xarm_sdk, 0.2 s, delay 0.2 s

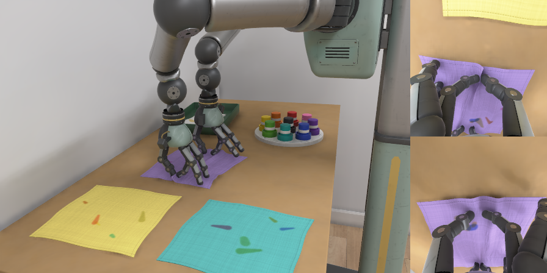R 417 137 17, 2 0 -100, -100 0 -2, 13, tips 0 -17 145, 23 102 130, 0 14 146, -23 102 129. L 425 327 17, 0 1 -100, 100 8 0, 0, tips 0 12 144, 23 -77 145, 0 -5 143, -23 -78 145. Base. Camera -67 1122 443, 42 -84 -33, -90 -44 -4
right.set_servo_cartesian([417.2, 137.2, 17.4, -178.7, 0.1, -89.7])
right.set_gripper_position(86)
right.move_thumb(0.0, -16.7, 144.6)
right.move_index(23.0, 101.9, 129.5)
right.move_middle(0.0, 13.8, 145.5)
right.move_ring(-23.0, 102.4, 129.2)
left.set_servo_cartesian([425.0, 327.0, 17.4, 180.0, -0.4, 94.5])
left.set_gripper_position(0)
left.move_thumb(0.0, 12.0, 144.3)
left.move_index(23.0, -77.4, 145.3)
left.move_middle(0.0, -4.7, 143.1)
left.move_ring(-23.0, -77.6, 145.2)
base.move(0.0, 0.0, 0.0)

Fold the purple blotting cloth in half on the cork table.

right.set_servo_cartesian([414.8, 137.1, 26.4, -179.2, 0.0, -89.7])
right.set_gripper_position(163)
right.move_thumb(0.0, -20.2, 145.6)
right.move_index(23.0, 103.0, 128.4)
right.move_middle(0.0, 21.2, 147.6)
right.move_ring(-23.0, 102.5, 129.1)
left.set_servo_cartesian([425.2, 326.9, 17.0, 180.0, -0.4, 94.5])
left.move_thumb(0.0, 0.2, 139.1)
left.move_index(23.0, -77.8, 145.0)
left.move_middle(0.0, 5.5, 138.5)
left.move_ring(-23.0, -77.8, 145.0)
base.move(0.0, 0.1, 0.0)
